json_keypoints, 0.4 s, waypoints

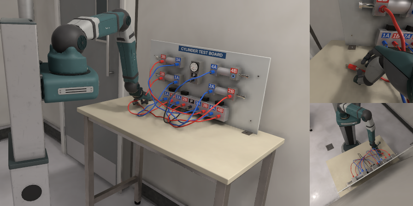R 528 456 862, -2 61 -79, 100 3 0, 12, tips 17 27 106, 18 64 108, 6 44 74. Base. Camera -115 -1030 1396, 42 85 -31, 90 -43 5
{"arm": {"points": [530.6, 382.2, 956.5, 512.3, 455.3, 861.8, 544.0, 456.4, 861.8], "thumb": [16.9, 27.2, 106.3], "index": [17.5, 64.5, 107.8], "middle": [6.2, 43.5, 74.3]}, "base": [0.0, 0.0, 0.000]}

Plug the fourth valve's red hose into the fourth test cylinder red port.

{"arm": {"points": [532.1, 381.0, 942.2, 517.4, 454.6, 847.8, 542.5, 455.4, 847.8], "thumb": [17.4, 31.0, 104.8], "index": [17.9, 60.7, 106.3], "middle": [6.0, 43.4, 73.7]}, "base": [0.4, 0.0, 0.001]}
